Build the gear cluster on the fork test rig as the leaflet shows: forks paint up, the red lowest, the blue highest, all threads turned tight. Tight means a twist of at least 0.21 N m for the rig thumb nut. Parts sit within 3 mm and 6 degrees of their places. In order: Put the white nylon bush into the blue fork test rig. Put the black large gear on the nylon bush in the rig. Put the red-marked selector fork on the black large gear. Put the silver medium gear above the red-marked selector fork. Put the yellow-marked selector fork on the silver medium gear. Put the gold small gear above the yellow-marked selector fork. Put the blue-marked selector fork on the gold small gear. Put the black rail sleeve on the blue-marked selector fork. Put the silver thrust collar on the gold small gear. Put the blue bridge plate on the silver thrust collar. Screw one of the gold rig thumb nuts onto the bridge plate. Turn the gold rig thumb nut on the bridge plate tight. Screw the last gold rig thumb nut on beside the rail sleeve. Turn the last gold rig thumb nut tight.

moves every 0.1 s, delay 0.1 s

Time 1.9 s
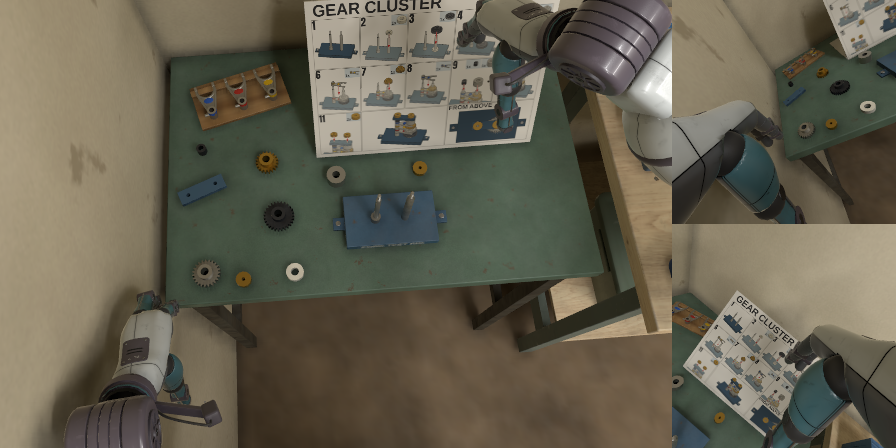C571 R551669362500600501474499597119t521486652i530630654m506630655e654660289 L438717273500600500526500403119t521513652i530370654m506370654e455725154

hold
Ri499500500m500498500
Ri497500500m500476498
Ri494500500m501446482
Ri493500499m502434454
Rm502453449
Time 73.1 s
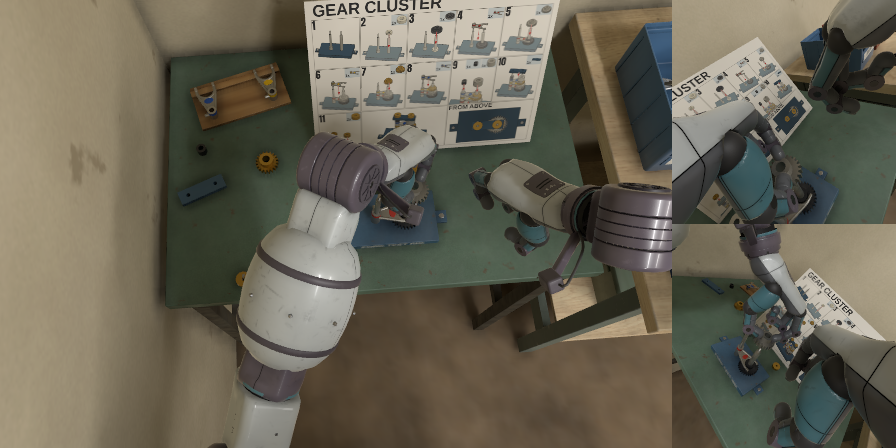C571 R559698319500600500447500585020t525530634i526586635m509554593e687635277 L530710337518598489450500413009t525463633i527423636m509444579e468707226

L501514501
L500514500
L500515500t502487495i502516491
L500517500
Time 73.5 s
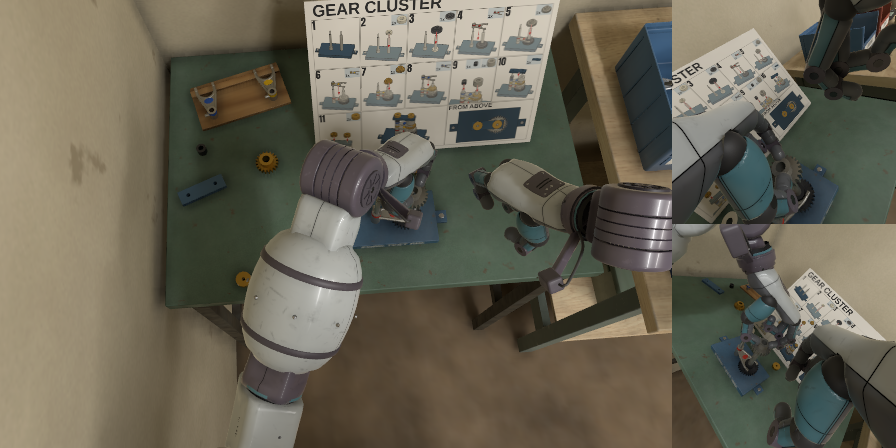C571 R559698319500600500447500585020t525530634i526586635m509554593e687635277 L530716337518598489450500413009t525463633i527423636m509444579e469708225

L500521500
L500528500
L499536498
L499531498
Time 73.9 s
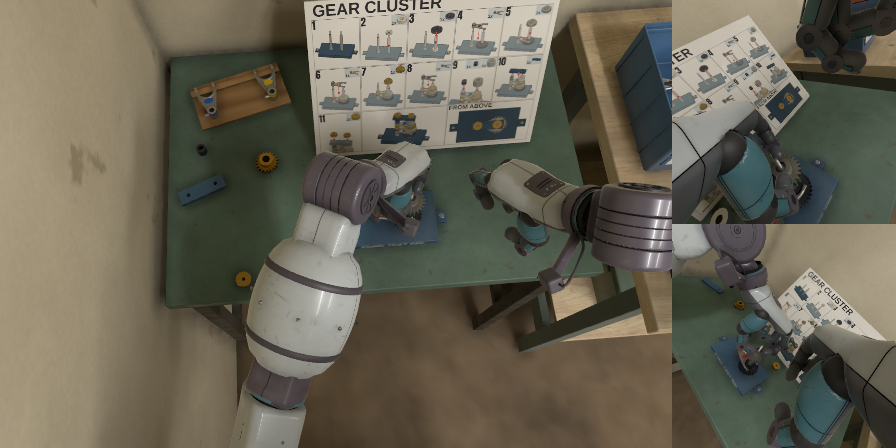C571 R559698319500600500447500585020t525530634i526586635m509554593e687635277 L531726338518598489450500413009t525463633i526423635m509444579e470711222

L499524498
L500516498
L500510498
hold
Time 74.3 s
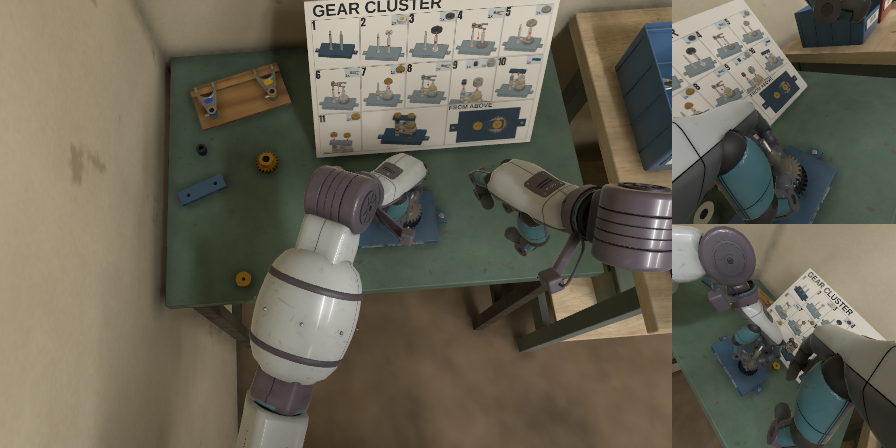C571 R559698319500600500447500585020t525530634i526586635m509554593e687635277 L531735338518598489450500413009t526463633i526423635m509444579e471713219

hold
hold
Lt500493498i501508496
Lt500501500i500501500
Li500499500
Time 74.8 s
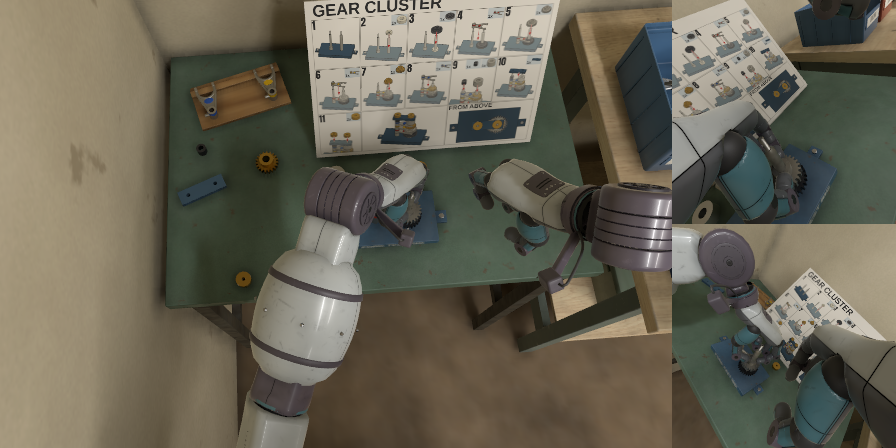C571 R559698319500600500447500585020t525530634i526586635m509554593e687635277 L531735338518598490450500413009t526463633i526423635m509444579e471713218

Lt500501500
L500500499t500501500
L500498499t500502500i500499500
L500488500t500505500i499495500m500500501
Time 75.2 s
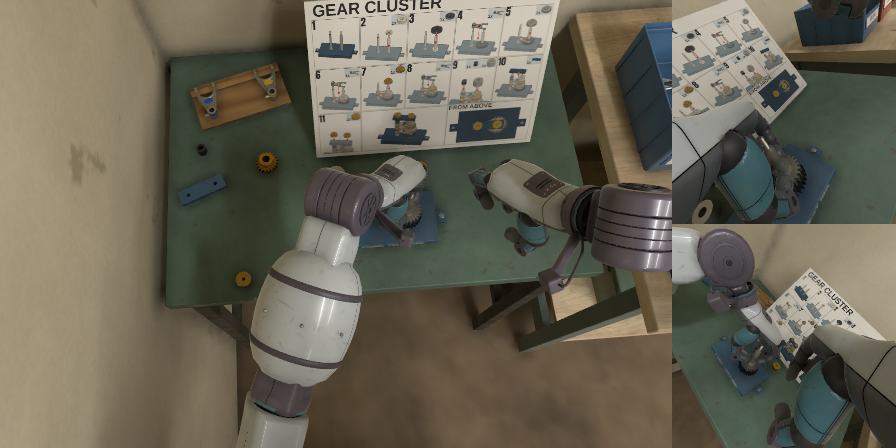C571 R559698319500600500447500585020t525530634i526586635m509554593e687635277 L531735337518598489450500413012t525465633i526421636m509444579e471714218

L500475500i499492499m500501506
L500461500t499502500m500502509
L498456500i500498499m500502509
L492458506500497500500i500501500m500500507
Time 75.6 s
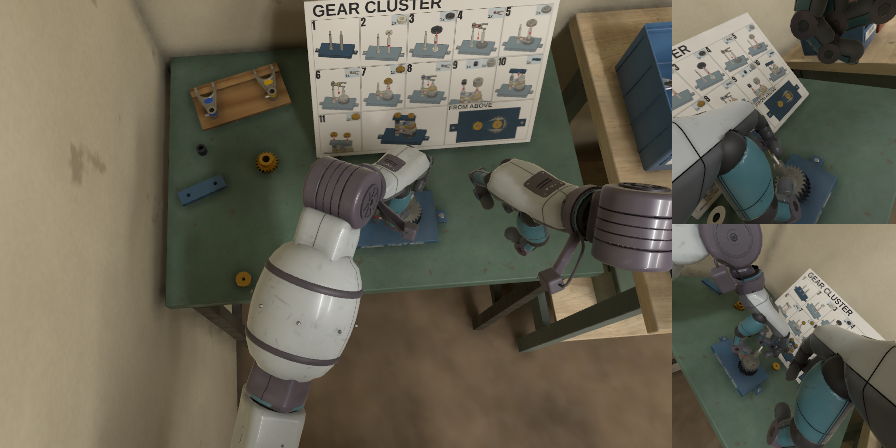C571 R559697319500600500447500585020t525530634i526586635m509554593e687635277 L531724337518598490450500413019t525469633i525413635m509446586e470711221

L483464512499494499500m500499505
L470479520499489498500
L458491527499486498500m500500502
L452500531499484498500m500500501
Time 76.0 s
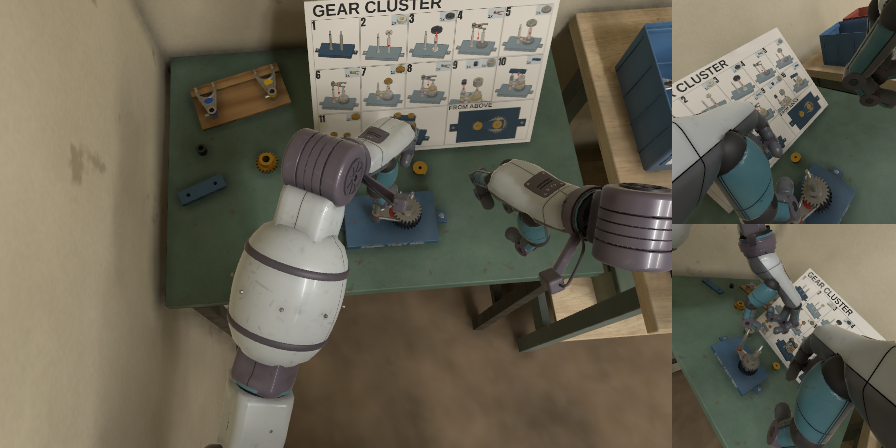C571 R559698319500600500447500585020t525530634i526586635m509554593e687635277 L522711343521597491461500408018t524469633i525415635m509446592e467706226

L452500532500483498500
L452502532500482498500
L452502531500482498500
L452502531500483498500
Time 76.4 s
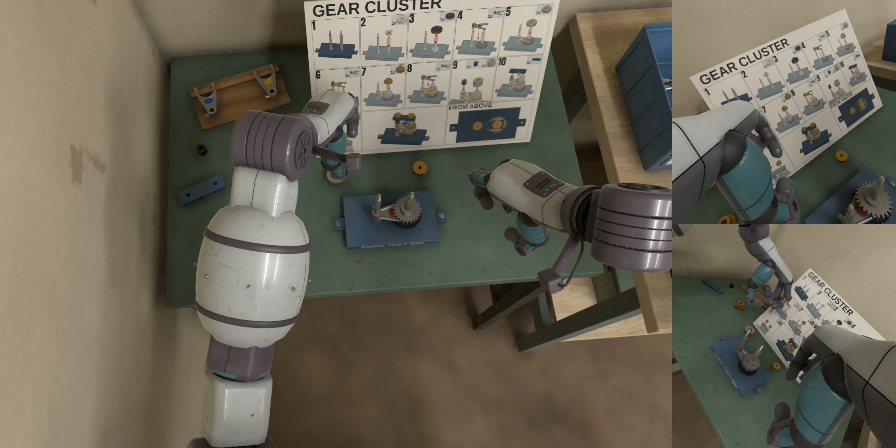C571 R559698319500600500447500585020t525530634i526586635m509554593e687635277 L502711357526596495484500401018t524469633i525415635m509446593e464702229

L453503531501483498500
L453502532501482499500
L453503532501482499500
L455506534501480498500
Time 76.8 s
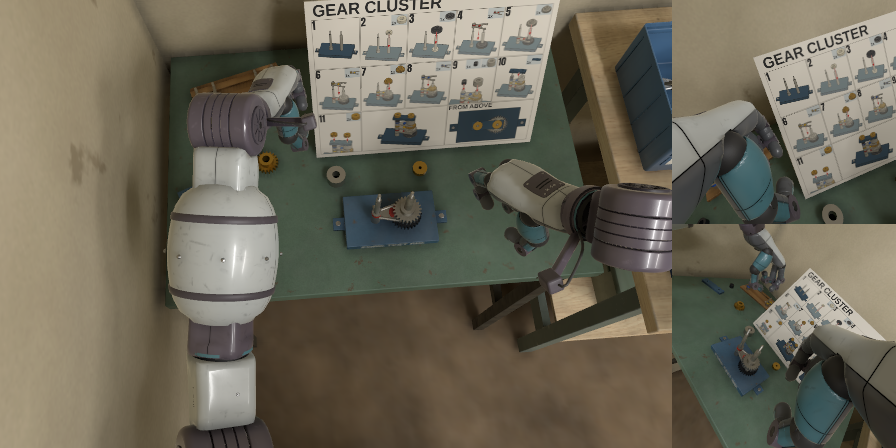C571 R559698319500600500447500585020t525530634i526586635m509554593e687635277 L482712371530595502509499400018t524469633i525415635m509446593e463697234

L460512535502478498500
L472521536502475497500e505490513
L485529536503472497500e512493513
L499537533504470497500e526501512
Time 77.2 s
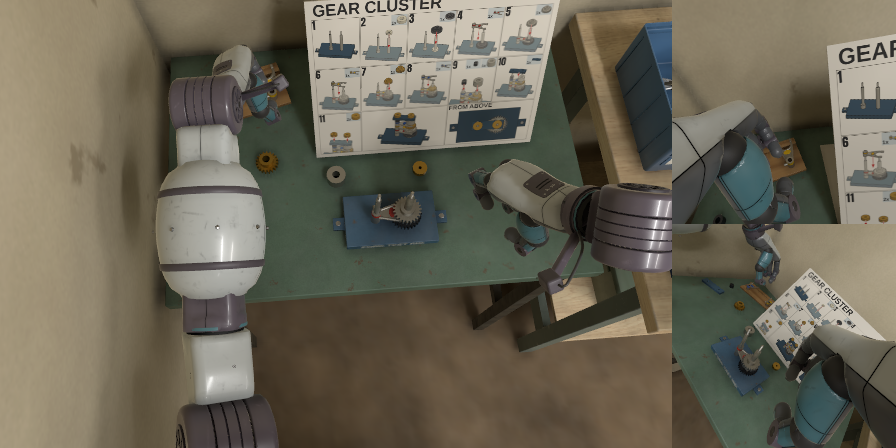C571 R559698319500600500447500585020t525530634i526586635m509554593e687635277 L468718386533593513540498408018t524469633i525415635m509446593e464691241

L511538530505472497500e536504513
L515534522504478498500
L513524515503484499500
L507512508502491500500
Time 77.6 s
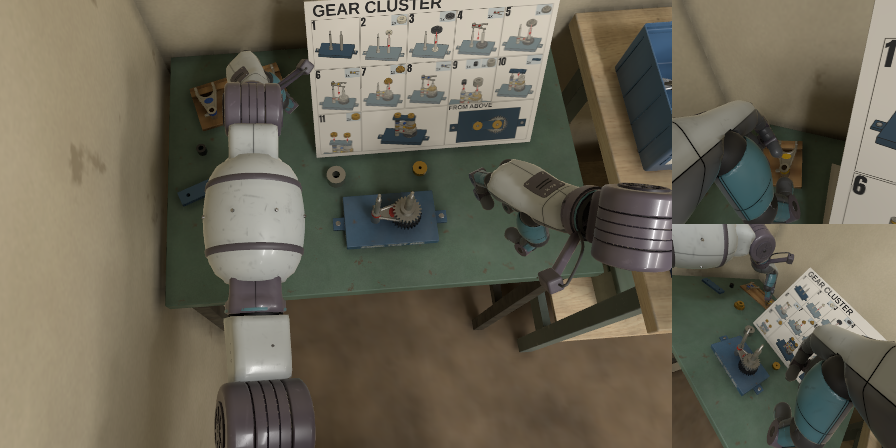C571 R559698319500600500447500585020t525530634i526586635m509554593e687635277 L471732398531591528569499428018t524469633i525415635m509446593e476690246

hold
hold
hold
hold
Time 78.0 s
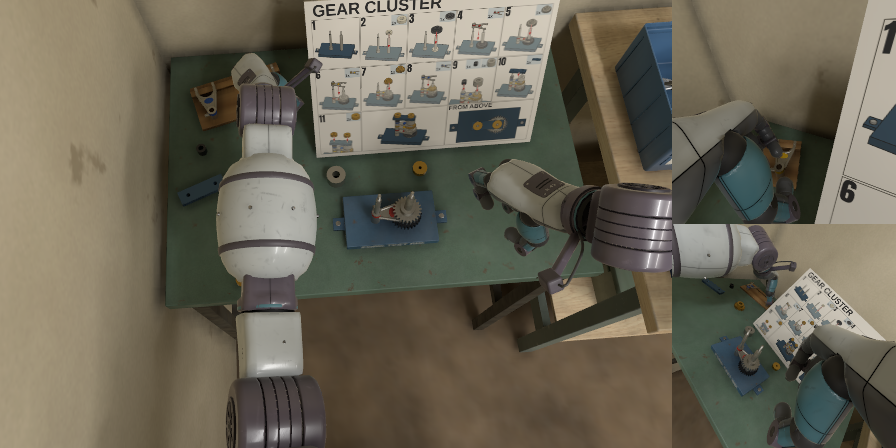C571 R559698319500600500447500585020t525530634i526586635m509554593e687635277 L472733399530590531573499431018t524469633i525415635m509446593e479690248

hold
L496506504
L491513508500500501500t500497499i500503499m500500499
L489517510t500499500i500501500m500500501
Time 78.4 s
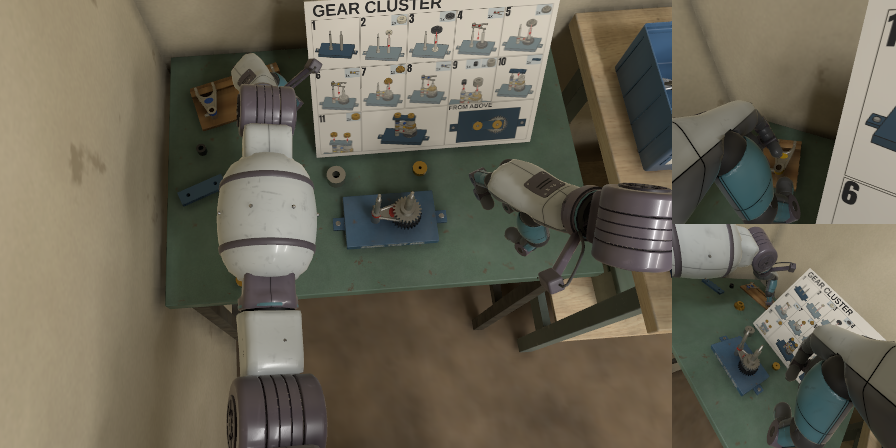C571 R559698319500600500447500585020t525530634i526586635m509554593e687635277 L471735400529590531573500431018t524469633i525415635m509446593e479690248

L491518510t500498500i500502500m499500500
L494517507t500495499i500505499m500500497
L497516503t500501500i500501500m500499500
L499512500t500501501i500499501m500500501
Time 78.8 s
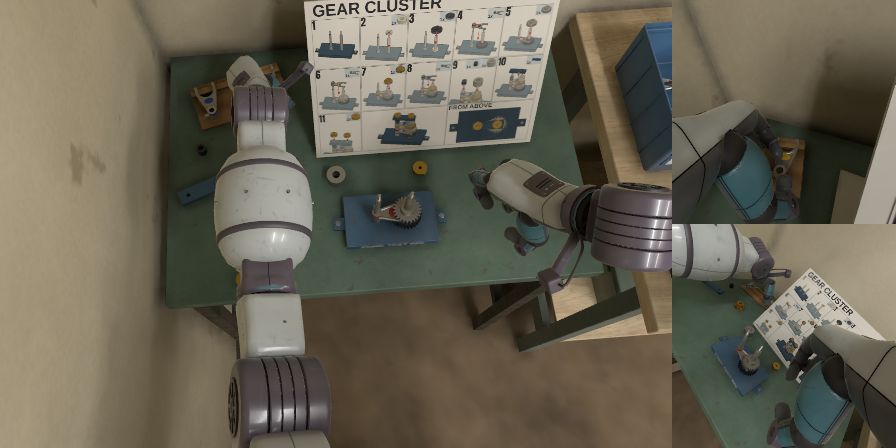C571 R559698319500600500447500585020t525530634i526586635m509554593e687635277 L467742404529591531572500431012t524465632i526419634m508446591e481684253

L499507500
L500504500
hold
Li499497501
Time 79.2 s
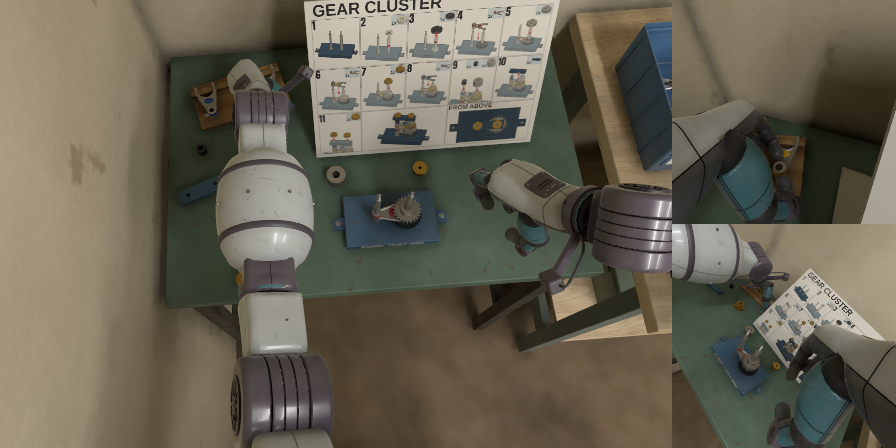C571 R559697319500600500447500585020t525530634i526586635m509554593e687635277 L467744404529591531573501431014t524467634i526419634m508446593e482683254

hold
hold
L499502499i499497502
L499500500
